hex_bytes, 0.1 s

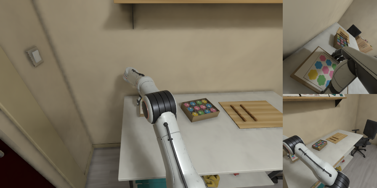R 66 639 726, 0 100 -2, 100 0 5, 136, tips 23 -22 171, 30 157 173, 6 156 175, -18 155 171, -40 146 146. Base. Camera 699, 0 60 80, 100 0 0

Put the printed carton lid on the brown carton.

7E28A078C7FE7F27340008008008008008008008008008008007F4801800800800800800800
